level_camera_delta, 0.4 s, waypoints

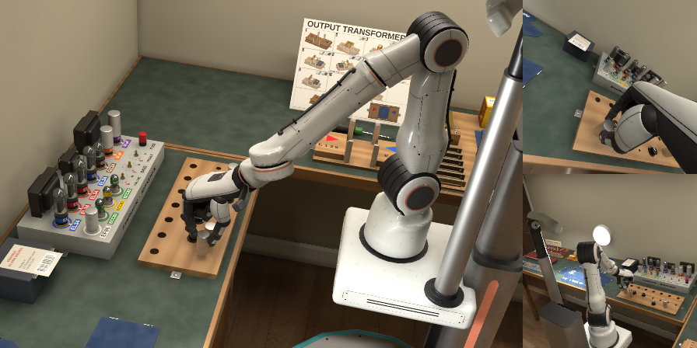R -44 1066 1227, -3 100 1, -91 -3 42, 10, tips 21 43 177, 23 87 178, 9 62 97, -14 57 86, -30 56 78. Base. Camera 1152, 5 58 81, 100 -9 0

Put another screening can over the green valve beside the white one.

R420469525500497500490t502523493i503478493m500501493r500501495l500502496 B500500500
